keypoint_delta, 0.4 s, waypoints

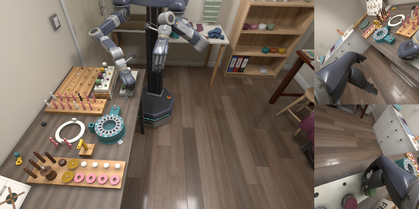R -170 733 854, -10 99 12, 66 16 -74, 3, tips 15 34 125, 16 59 126, 6 45 63, -10 43 56, -22 41 51. L 7 532 831, 0 100 0, 27 0 96, 96, tips 15 12 123, 21 -106 124, 4 -106 125, -13 -107 122, -28 -104 102. Base. Camera 1629, 1 72 69, 100 -1 0

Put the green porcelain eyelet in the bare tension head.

R490500511521506477515501483t504513496i502487496m500500500r500500500l500500500 L500500500 B500500500
